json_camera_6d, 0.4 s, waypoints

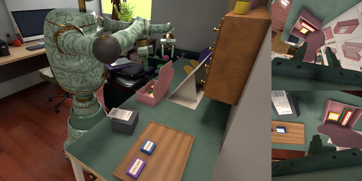R 55 -118 874, 16 86 49, 15 -51 85, 0. L 226 -248 1187, -6 98 -19, 100 5 -4, 56. Base. Camera 629, 2 -86 -52
{"right": {"position": [0.055, -0.118, 0.874], "rotation": [-0.976, 0.063, 0.208, 0.148, -0.512, 0.846], "gripper": 0.000}, "left": {"position": [0.226, -0.248, 1.187], "rotation": [0.033, 0.193, 0.981, 0.998, 0.051, -0.044], "gripper": 0.056}, "base": [0.000, 0.000, 0.000]}

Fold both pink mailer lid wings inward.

{"right": {"position": [0.056, -0.118, 0.874], "rotation": [-0.976, 0.063, 0.208, 0.148, -0.511, 0.847], "gripper": 0.000}, "left": {"position": [0.226, -0.248, 1.188], "rotation": [0.033, 0.194, 0.981, 0.998, 0.051, -0.043], "gripper": 0.056}, "base": [0.002, 0.085, -0.180]}
